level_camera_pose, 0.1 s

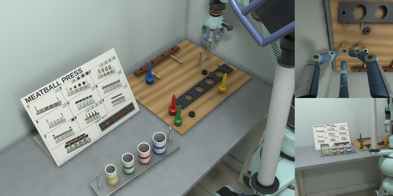R 302 1000 1331, 0 100 1, -97 0 -24, 29, tips 0 -23 146, 19 11 146, -20 11 146. Base. Camera 1128, 0 73 69, 100 0 0
R575750583500600501403500476029t500500500i500500500m500500500 B500500500

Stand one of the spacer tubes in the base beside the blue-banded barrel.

R575751583500600501403500476030i500501500
